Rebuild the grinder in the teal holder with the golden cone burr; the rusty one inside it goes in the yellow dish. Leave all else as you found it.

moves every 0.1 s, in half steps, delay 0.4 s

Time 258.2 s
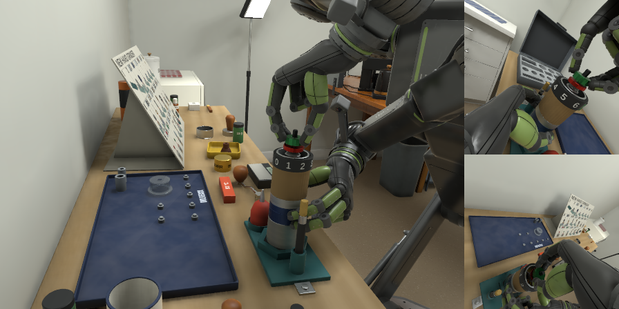C521 R526539369500600500420500560020t515529625i523563625m506565626r490543556l478542551e543487430 L527569370411537474472500596047t515484624i524422626m506422625r490457556l478458550e583510353

R502498502500394500500r500498506l500499503
R504498502502392500500r500500505l501499505
R504498502502392500500r500500503l500500503
R502500502500396500500r500500502l500500503
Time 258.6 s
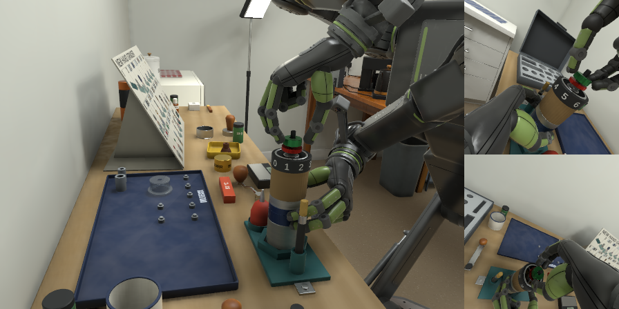C521 R526539369500600500400500492030t515524625i523569625m506570626r490542558l478541552e532484445 L526569370411537474472500596047t515484624i524422626m506422625r490457556l478458550e583510353

R500498502500402498500r500500502
R500498502500408498500r500500502
R502500502500412498500r500500502l501500501
R502500502502414500500
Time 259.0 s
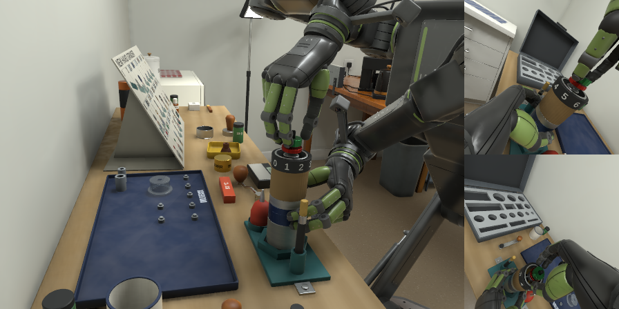C521 R527539369500600501436500423032t514523625i523570625m506570626r490541563l478540557e523489463 L526569370411537474472500596047t515484624i524422626m506422625r490457556l478458550e584510353

R502500502502414500500r500499501
R502500502500412500500l500499501e503528470
R502500502500410500500
R502496500500404500500
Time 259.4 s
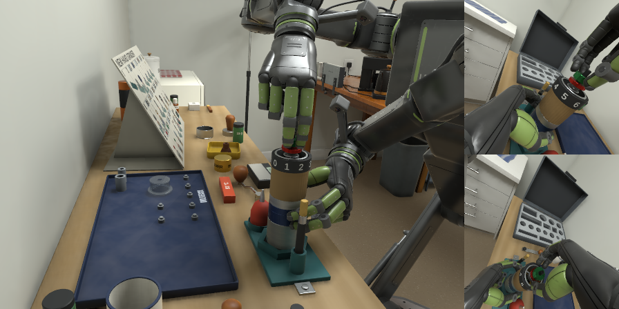C521 R526539370500600501497501400032t514523625i523570625m506570626r490541565l479540558e521497469 L526569370411537474472500596047t515484624i524422626m506422625r490457556l478458550e584510353

R504498502500396500500
R504498502500402500500
R502500502502416500500
R502498502502426500500e563470399
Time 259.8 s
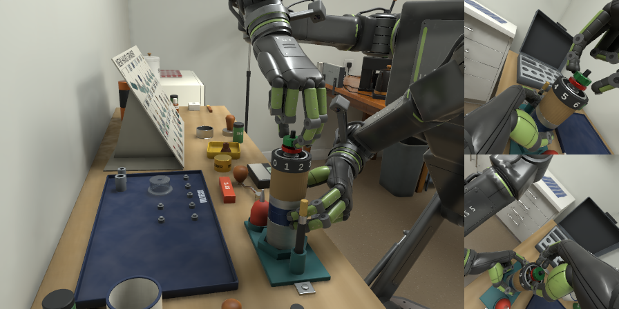C521 R526539370500600500567500426032t514523625i523570625m506570626r490540566l479539559e522503459 L526569370411537474472500596047t515484624i524422626m506422625r490457556l478458550e583510353

R502496502500450502500
hold
R501500506500496502500
hold
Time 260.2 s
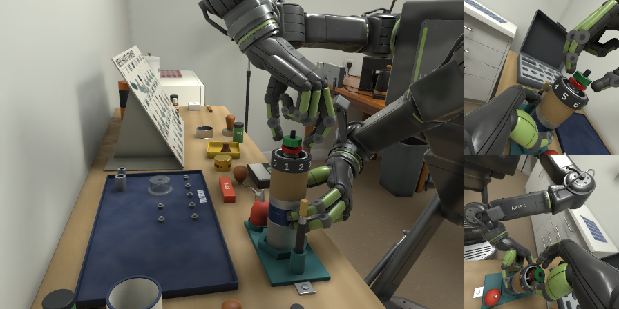C521 R526539370501600501596499472032t514523625i523570625m506570626r490540566l479539559e533501439 L526569370411537474472500596047t515484624i524422626m506422625r490457556l478458550e583510353

hold
hold
hold
hold
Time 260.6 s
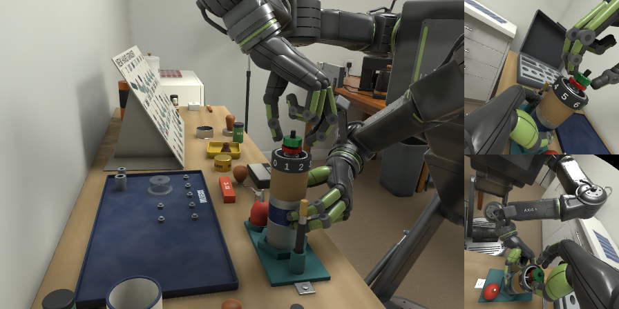C521 R526539370500600500598500482032t514523625i523570625m506570626r490540566l479539559e535500435 L526569370411537474472500596047t515484624i524422626m506422625r490457556l478458550e583510353

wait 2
Rt501506500i500496501m500494500
hold
Rt500506500i500495500m500494500
Rt500503499i500498499m500499499
Rt501509497i500496498m500496498r500501498l500500499
Rt501515495i499494498m500493497r500500497l501500497
R502500502500512500500t501517495i499494498m500492497r500500497
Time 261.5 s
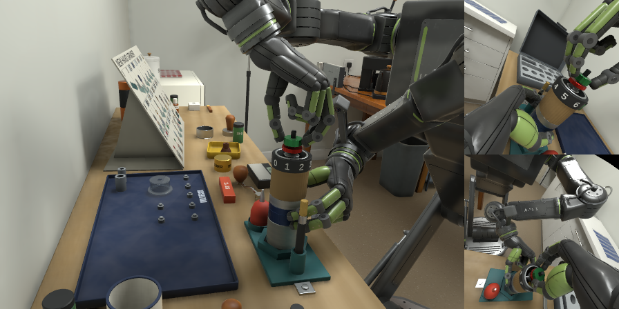C521 R526539370500600500598500481023t515527625i523566626m506565626r490540566l479539559e535500435 L526569370411537474472500596047t515484624i524422626m506422625r490457556l478458550e583510353

R502500502500540500500i499494499m500491497r500500497l501501497
R502500504500566500500t501511497i500496499m500493497r500500497
R502500504498582502500r500500497l500500498e447508598
R502500502498596502500t501513496m499492497r500500497l500500498
R504498502498602500500t501515496i499495499l500500498
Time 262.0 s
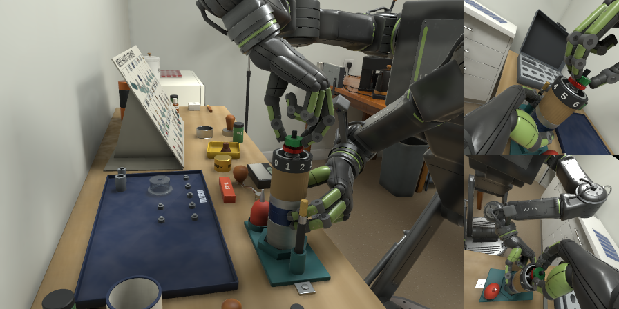C521 R526539370500600500597500474019t515530624i523563624m506565625r490540563l479539557e532501440 L527569370411537474472500596047t515484624i524422626m506422625r490457556l478458550e583510353

R504498500498596500500m500491497r500501498l500501498e481466578
R504498500498590500500m500491497r500501498l500501498
R502498500498586500500e502442536
R502498500498584500500
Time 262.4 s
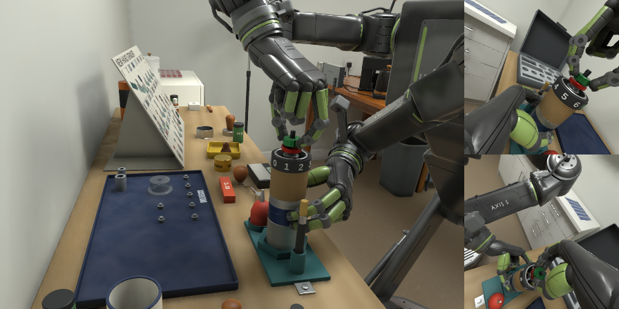C521 R526540370499600501562501422019t515530624i524563624m506565625r490540559l479540554e522501461 L526569370411537474472500596047t515484624i524422626m506422625r490457556l478458550e583510353

R502498500498582500500r499501499l500501499
R502498498500584500500t501509498i499497499m500493498
R502498498500584500500r500501499e513482467
R502498500498592500500r500502499
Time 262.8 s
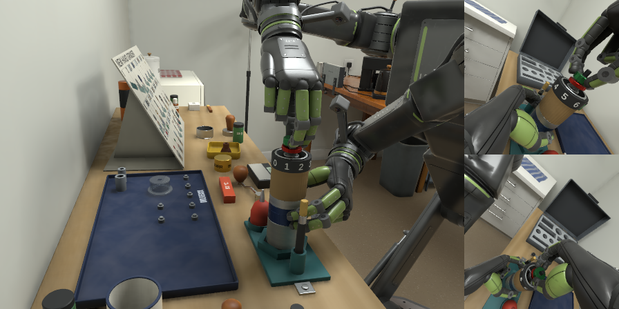C521 R526540370500600500501500400019t515530624i524563625m506566625r490541557l478541552e522489470 L526569370411537474472500596047t515484624i524422626m506422625r490457556l478458550e583510353

R502498500498602500500
R502498500500608500500t501511497i499495499m500492497
R502498498500610500500t501513496m500491496
R500498500498610500500t501515495i499494498e549496405
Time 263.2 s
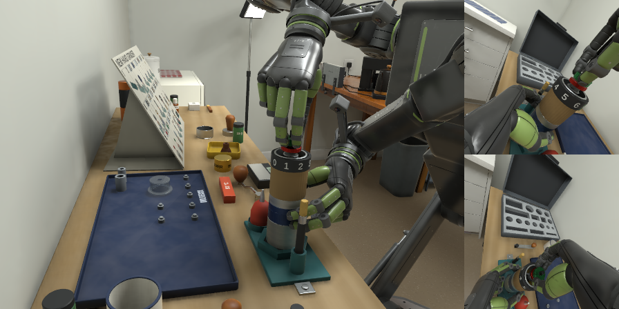C521 R526540370500600501443501418020t515530624i523563625m506566625r490542556l478542551e525483463 L526569370411537474472500596047t515484624i524422626m506422625r490457556l478458550e583510353

R500498502498610502500t500512496i499495498m499492497e547516409
R500496504500610502500t500510497i499496499m499493498
R502498504500610500500i500497499
R502498504500582500500t500511497
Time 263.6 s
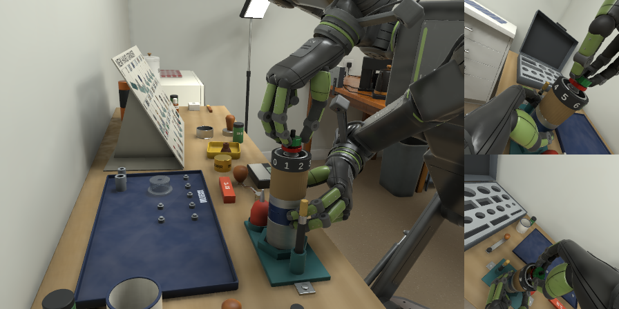C521 R526540369501600500401501484019t516530624i523563625m506565625r490543556l478542551e534480445 L526569370411537474472500596047t515484624i524422626m506422625r490457556l478458550e583510353

R502498504500536500500t500513497i499495499m500492497
R500498504500508500500t500511497i499496499m500493497
Rt500510498i499497499
Rt500509498m500494498
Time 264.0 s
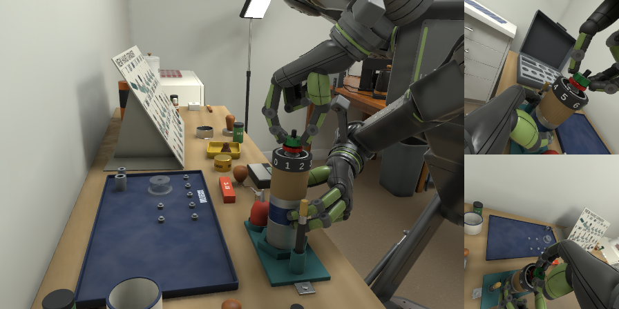C521 R526540369500600500420500559019t516530624i524563625m506565625r490543556l478542551e543487429 L527569370411537474472500596047t515484624i524422626m506422625r490457556l478458550e583510353

R502498502500494500500t500505499i500499500m500497499
R502496502500484500500t500500499i500500501m500501500
R500496502500458500500t500498500i500502500m500503500
R500496502500422500500t499496500i500504500m500504500
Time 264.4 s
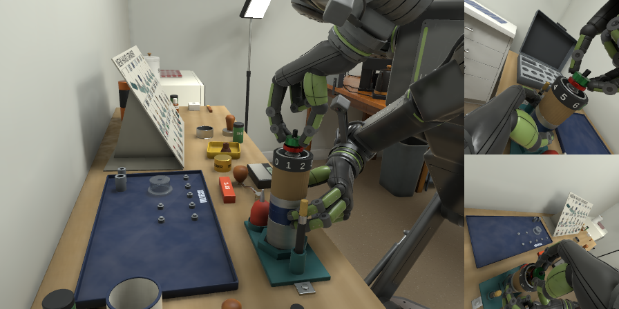C521 R526540369500600500425500566019t516529624i524563625m506565625r490543556l478542551e544487428 L527569370411537474472500596047t515484624i524422626m506422625r490457556l478458550e583510353

R502496502500400500500t499496500m500504500
R502498504500394500500m500502500e444500582
R502498504500394500500i500502500r500498502l500499502
R502498502500394500500i500502500r500499504l500499503
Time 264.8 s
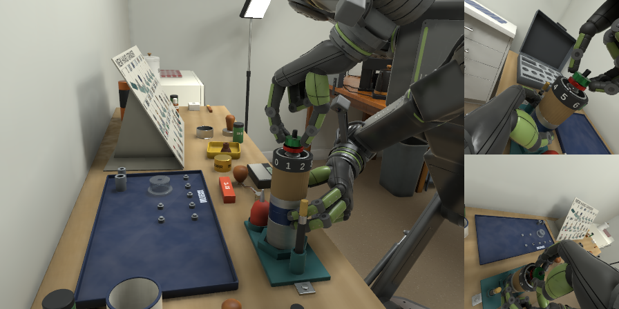C521 R526540369500600500412500547024t516527624i524565625m506567625r490543556l478542551e539485435 L527569370411537474472500596047t515484624i524422626m506422625r490457556l478458550e583510353

R504498502500394500500r500498507l501497504
R504498502502394500500i500501500l501499505
R502498502502398500500r500500504
R500500502500406498500r500500502l500500503
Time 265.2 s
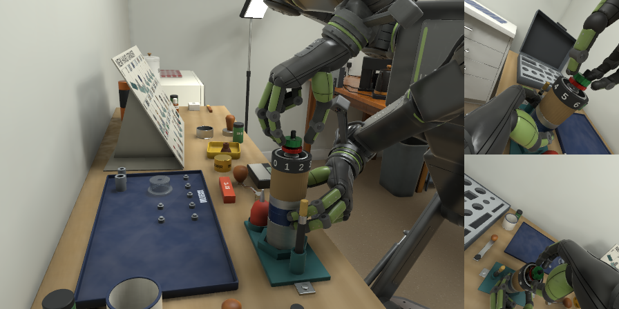C521 R526539370500600501408500461030t515524624i524569625m506570625r490542558l478541552e528486453 L526569370411537474472500596047t515484624i524422626m506422625r490457556l478458550e583510353

R500500502500410498500r500500502
R502498502500412498500l500500502
R502498502500414500500r500500502
R502500502500414500500r500499501e502526476
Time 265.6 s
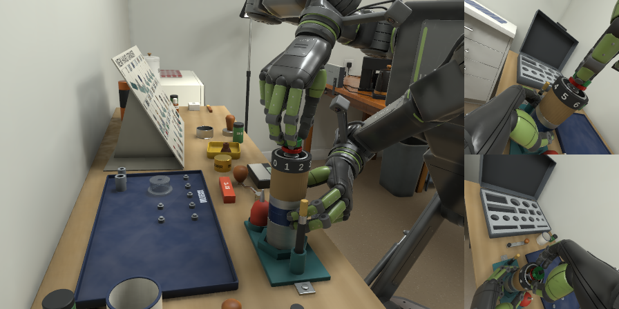C521 R527539370500600501452501412031t515524624i524570625m506570625r490541563l479540557e522493467 L526569370411537474472500596047t515484624i524422626m506422625r490457556l478458550e584510353

R502500502502410500500
R502498502500406500500
R502498502500400500500
R502498502500400500500e536498400
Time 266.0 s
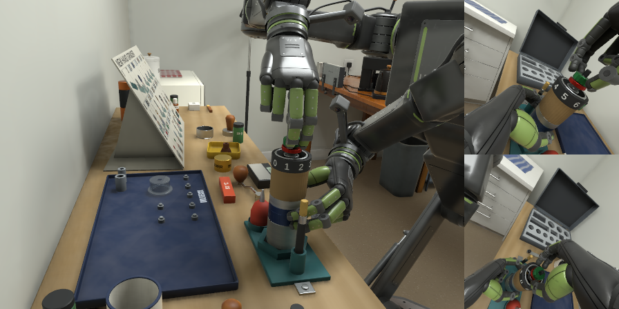C521 R526539370500600500515500401031t515524624i524570625m506570625r490541566l478539559e521500467 L526569370411537474472500596047t515484624i524422626m506422625r490457556l478458550e584510353

R504498500500408500500
R502498500500418502500
R504500504502440502500
R504496504502472502500
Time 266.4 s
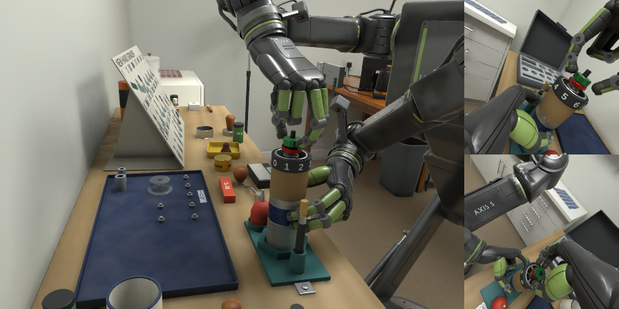C521 R526539370500600500575500434031t515524624i524570625m506570625r490540566l478539559e525504451 L526569370411537474472500596047t515484624i524422626m506422625r490457556l478458550e583510353

R500498504500492502500
hold
hold
Rt500504500i500495500m501495500
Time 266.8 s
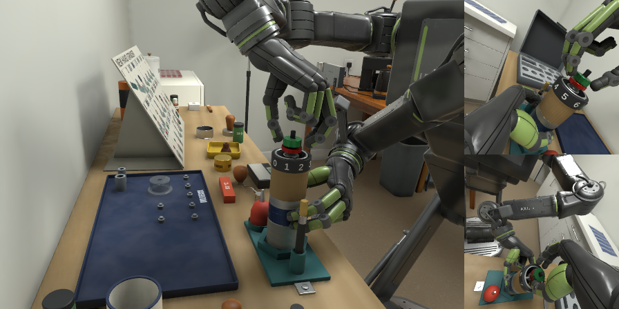C521 R526539370501600500598499480031t515524624i524570625m506570625r490540566l478539559e535501436 L526569370411537474472500596047t515484624i524422626m506422625r490457556l478458550e583510353

hold
Rt500504500i500495500m500495500
Rt499500500i500499500m500499500
Rt500506499i499498499m500497499r500500499l501500499
